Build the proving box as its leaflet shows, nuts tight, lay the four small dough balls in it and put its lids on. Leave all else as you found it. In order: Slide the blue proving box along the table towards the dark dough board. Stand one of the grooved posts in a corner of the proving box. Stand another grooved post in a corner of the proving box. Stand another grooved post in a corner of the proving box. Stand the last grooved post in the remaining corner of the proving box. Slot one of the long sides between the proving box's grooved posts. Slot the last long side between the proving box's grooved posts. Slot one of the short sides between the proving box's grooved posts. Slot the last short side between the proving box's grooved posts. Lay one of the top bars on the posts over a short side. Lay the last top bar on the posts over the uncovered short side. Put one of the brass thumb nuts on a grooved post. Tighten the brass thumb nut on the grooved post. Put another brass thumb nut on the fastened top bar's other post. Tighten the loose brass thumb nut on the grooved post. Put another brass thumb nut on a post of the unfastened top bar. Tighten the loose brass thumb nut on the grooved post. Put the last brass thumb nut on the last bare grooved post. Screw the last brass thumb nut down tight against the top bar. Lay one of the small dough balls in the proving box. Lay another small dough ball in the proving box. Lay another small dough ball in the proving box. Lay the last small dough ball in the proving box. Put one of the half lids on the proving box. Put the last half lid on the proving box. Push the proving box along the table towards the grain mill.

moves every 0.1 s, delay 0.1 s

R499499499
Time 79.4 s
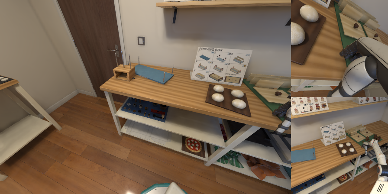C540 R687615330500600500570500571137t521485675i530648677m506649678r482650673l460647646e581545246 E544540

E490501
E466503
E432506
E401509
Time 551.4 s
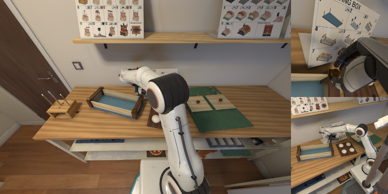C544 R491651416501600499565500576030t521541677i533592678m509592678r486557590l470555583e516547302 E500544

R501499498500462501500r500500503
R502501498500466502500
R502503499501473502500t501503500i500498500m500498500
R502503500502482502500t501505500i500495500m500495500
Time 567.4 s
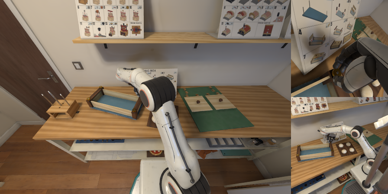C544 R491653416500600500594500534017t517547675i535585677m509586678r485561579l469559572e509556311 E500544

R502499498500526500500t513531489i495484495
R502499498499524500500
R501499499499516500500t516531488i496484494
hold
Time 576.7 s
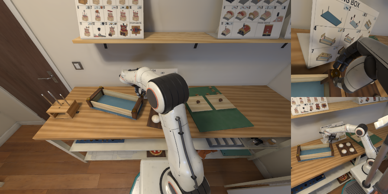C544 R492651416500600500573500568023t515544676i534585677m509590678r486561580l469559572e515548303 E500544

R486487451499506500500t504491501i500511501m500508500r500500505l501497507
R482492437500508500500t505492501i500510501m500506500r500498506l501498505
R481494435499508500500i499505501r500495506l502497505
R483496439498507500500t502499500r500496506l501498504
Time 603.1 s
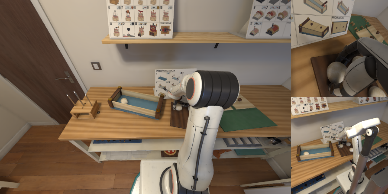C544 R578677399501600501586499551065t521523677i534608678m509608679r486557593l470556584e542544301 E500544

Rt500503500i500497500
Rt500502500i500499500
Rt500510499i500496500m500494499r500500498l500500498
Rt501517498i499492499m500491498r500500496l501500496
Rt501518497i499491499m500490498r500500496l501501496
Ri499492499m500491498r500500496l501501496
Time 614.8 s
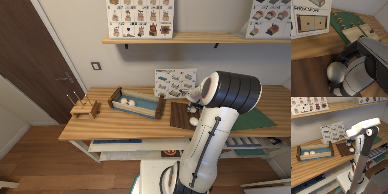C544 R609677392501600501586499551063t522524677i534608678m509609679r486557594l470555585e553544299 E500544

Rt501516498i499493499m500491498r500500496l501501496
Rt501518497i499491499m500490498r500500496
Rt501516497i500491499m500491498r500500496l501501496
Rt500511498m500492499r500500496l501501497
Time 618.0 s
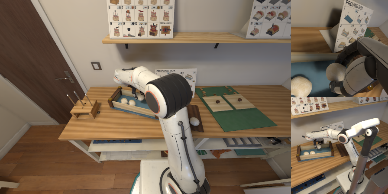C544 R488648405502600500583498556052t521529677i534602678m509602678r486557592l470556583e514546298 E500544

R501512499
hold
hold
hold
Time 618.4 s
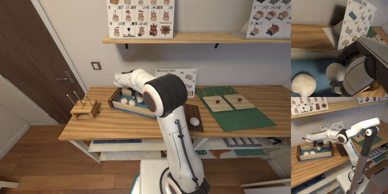C544 R488652405501600500583499556052t521529677i534602678m509602678r486557592l470556583e512548300 E500544

hold
hold
R502499499
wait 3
R501508499
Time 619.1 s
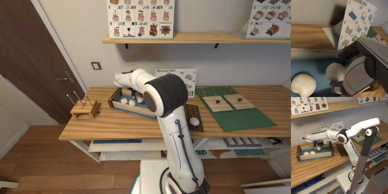C544 R488653405501600500583499556052t521529677i534602678m509602678r486557592l470556583e512547300 E500544

R501519499
R501529499
R501532499
R501531499
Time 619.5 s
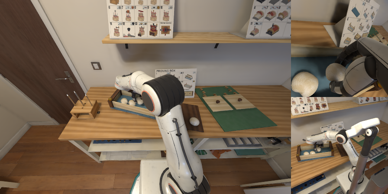C544 R488660405501600500583499556052t521529677i534602678m509602678r486557592l470556583e511549303 E500544

R501527499
R501518499
R501513498
R501505499
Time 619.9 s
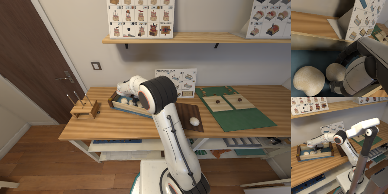C544 R488673405501600500583499556052t521529677i534602678m509602678r486557592l470556583e508553307 E500544

hold
R501499499
hold
Rm500499499
Rt500500499i500502500m500502500
R501499499t500495500i500507500m500507500r500500501l501500501
Rt500493500i500510500m500510500
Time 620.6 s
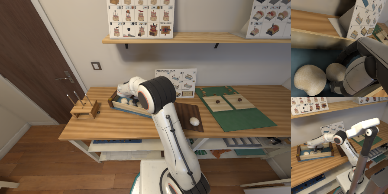C544 R488674405501600500583499556052t521529677i534602678m509602678r486557592l470556583e508554307 E500544

Rt500493500r500500501
Rl500500501
hold
hold
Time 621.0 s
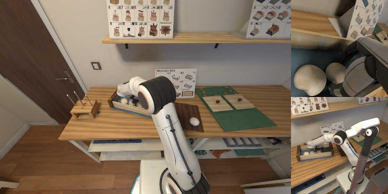C544 R488674405501600500583499556070t521521677i534612678m509612678r486557594l470555585e508554307 E500544

Rt500498500i500502500m499502500
R501497499t500496500i500504500m499504500
R501493499t500497500m500503500
R501483499
R501471499
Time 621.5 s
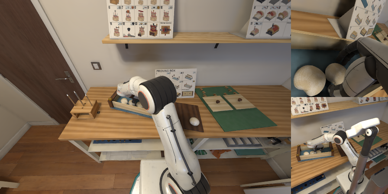C544 R488673405501600500583499556076t521518677i534615678m509615678r486557594l470555585e508553307 E500544

R503457498
R507449497500501500500
R523453491500503500500
R541464484500506500500t500498500i500502500m500502500
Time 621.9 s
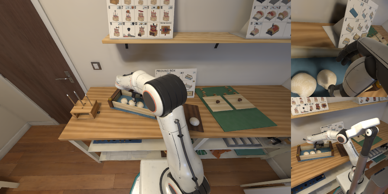C544 R490654404501600501583499555077t521518677i534616678m509615678r486557594l470555585e512548301 E500544

R555481479500508500500t500495500i500504500m500505500
R562493476500509500500
R566500474499510499500
R566500475499510499500
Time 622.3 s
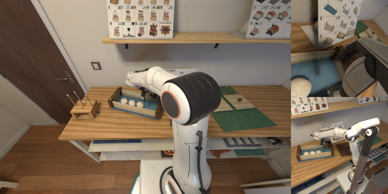C544 R513647395500600502589499546085t521513677i534619678m509620678r486557594l470555585e523540290 E500544

R566501475499510499500
R566501474499510499500
R565501474500510498500
R565500475500510498500
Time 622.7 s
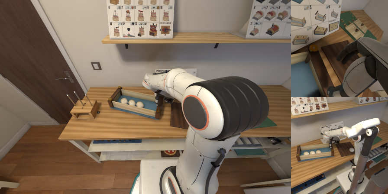C544 R541647384500600501595500532086t521513677i534619678m509620678r486557594l470555585e532536280 E500544

R566501474499511498500
R566501474499511498500
R565501475500510498500
R566501475500510498500
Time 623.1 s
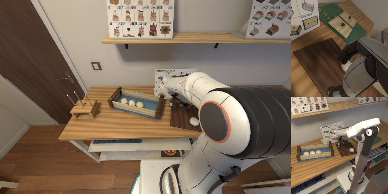C544 R568648373500600501598500518086t521513677i534619678m509620678r486557594l470555585e537534272 E500544

R564502475499510498500
R561506476499510498500
R548518481500508498500
R534529486500505498500
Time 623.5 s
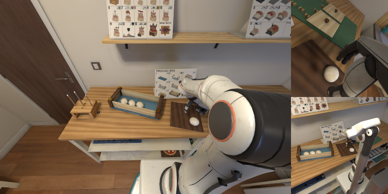C544 R594650363500600500600500504086t521513677i534619678m509620678r486557594l470555585e539534269 E500544

R517530493500503498500
R505525497
R500515499
R499505500500500498500
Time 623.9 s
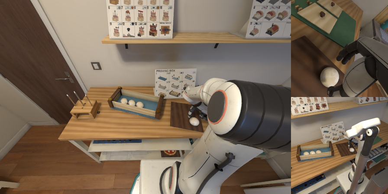C544 R600661360500600500600500501086t521513677i534619678m509620678r486557594l470555585e542535275 E500544

hold
R500500499
hold
hold
hold
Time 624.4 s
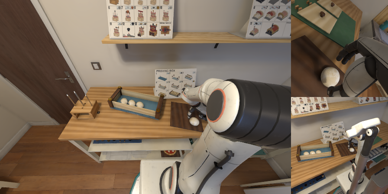C544 R600662360502600500600498501086t521513677i534619678m509620678r486557594l470555585e542535276 E500544

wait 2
R500510498
R501520497
R501527498
R501528499
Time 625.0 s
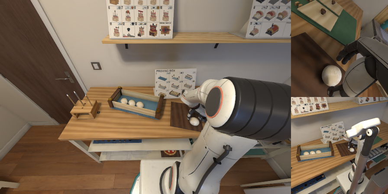C544 R601668360502600500600498501086t521513677i534619678m509620678r486557594l470555585e543536279 E500544

R500524499
R500516499
R500508499
hold
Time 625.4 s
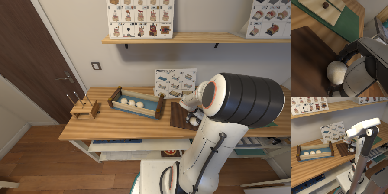C544 R601677359502600500600498501086t521513677i534619678m509620678r486557594l470555585e545538286 E500544

hold
Rt500504500i500497500m500497500
Rt500510500i500491500m500491500
Rt500513500i500488500m500488500
Rt500512500i500489500m500488500
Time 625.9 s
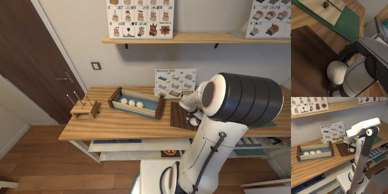C544 R601677359502600500600498501079t521516677i534616678m509617678r486557594l470555585e545538286 E500544

Rt500503500i499498500m500498500l500500499
Rt501510499i499496500m500495499r500500496l500501497
R500500500t501517498i499492499m499492498l501501496
Rt501518498i499491499m499491498r500500496l501501496
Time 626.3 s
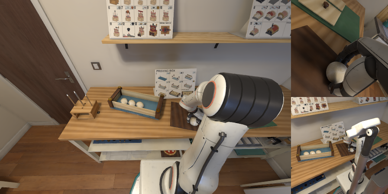C544 R601677359502600500600498501064t521524677i533608678m509610678r486557593l469556584e545538286 E500544

Rt501516498i500491499m500491498r500500496l501501496
Rt501511498i500493499m500492499r500500496
Rt500507499m500494500r500501496l500501497
Rt500504500i500496500m500496500r500501496l500501497
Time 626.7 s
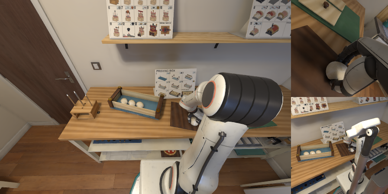C544 R601677360502600500600498501046t522534676i533601678m509603677r486557587l470557578e545538287 E500544

Rt500502500i500497500r500501496l500501497
R500497499t500501500i500498500m500497499r499501498
R500486499t500501500r499501500l500499501
R499472500m500498500r500501503l501499503
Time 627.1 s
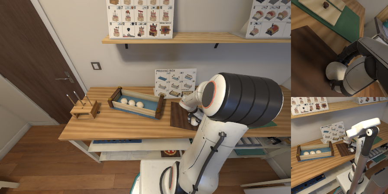C544 R601677359502600500600498501048t521532677i534601678m509602678r486558583l469558575e545538286 E500544

R497456501t500502500r500500504l501499504
R492448502500498500500r500499504l501499504
R475454509499495500500r500499504
R457466517499492501500i500499500l500499502
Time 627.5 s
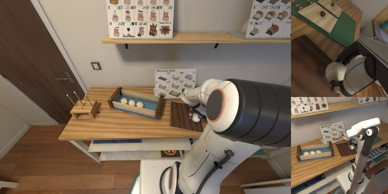C544 R599660360502600501600498502050t521530677i534600678m509602678r486558587l470557579e541535274 E500544

R443481523499490501500t500503499r500500502l500499502
R438491525499489501500r500500502
R436496525499489501500
R436497525500488502500t500502500l501500501
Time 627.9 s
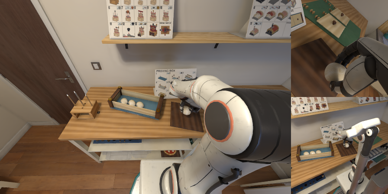C544 R577650369503600500599497515050t521530677i534601678m509602678r486558590l470556582e538534271 E500544

R435496525500488502500r500500501
R436496525500488502500
R436496526500488502500
R435496526500488502500
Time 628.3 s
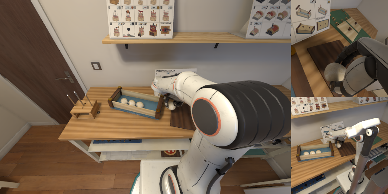C544 R550649381503600500595497532051t521529677i534601678m509602678r486558591l470556583e534535276 E500544

R434496526500488502500r500500501
R436497525500488502500
R440499523500488502500
R447503520501490502500
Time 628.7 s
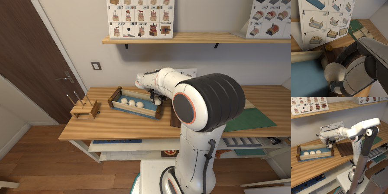C544 R523648392503600500588497547051t521529677i534601678m509602678r486558592l470556583e527538286 E500544

R466511513501493502500
R485516506l500500501
R497511501
hold
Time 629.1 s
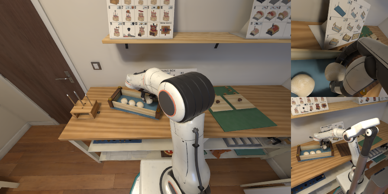C544 R507652399503600500583498556051t521529677i534601678m509601678r486558592l470556583e521541292 E500544

R501499499
hold
R501501499
R501509499
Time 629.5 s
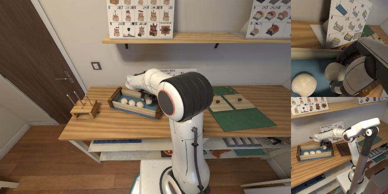C544 R507653399501600500583499556051t521529677i534601678m509601678r486558592l470556584e521541293 E500544

R501518499500499501500
R501528499
R501531500
R501530499
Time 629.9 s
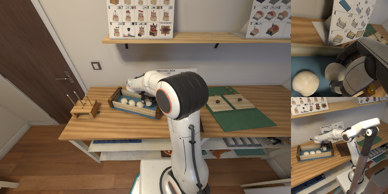C544 R507661399501600500582499557051t521529677i534601678m509601678r486558592l470556584e520543296 E500544

R501526499
R501518499
R501512499
R501505499
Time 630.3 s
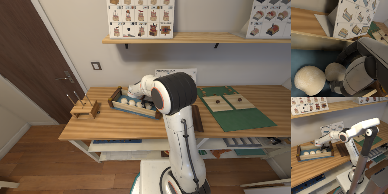C544 R507673399501600500582499557051t521529677i534601678m509601678r486558592l470556584e517546301 E500544

hold
hold
hold
R501500499
Rt500500499i500502500m500502500
